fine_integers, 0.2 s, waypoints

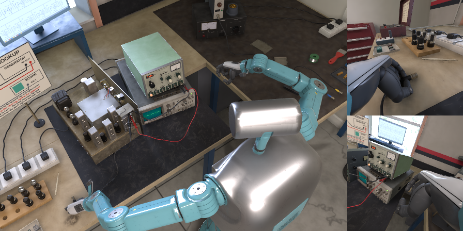R 519 -262 274, 16 42 -89, 99 0 17, 15, tips 17 26 106, 17 68 107, 7 43 74. L 518 632 -6, 60 -1 -80, -2 -100 0, 2, tips 18 -33 106, 19 -57 107, 6 -44 69. Base. Camera -236 508 1389, 51 -32 -80, -58 -81 -5
51883,-26172,27367,-20048,-20781,-6295,1473,1717,2598,10578,1714,6793,10748,651,4349,7413,51819,63217,-644,29719,-356,9929,191,1844,-3341,10610,1901,-5660,10744,648,-4404,6937,0,0,0

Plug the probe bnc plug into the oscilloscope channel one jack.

51907,-26134,27339,-20049,-20783,-6292,1505,1709,2609,10583,1717,6791,10751,651,4353,7427,51833,63125,-867,29701,-364,9944,0,1805,-3771,10423,1990,-5168,10554,647,-4401,6712,-5,25,1
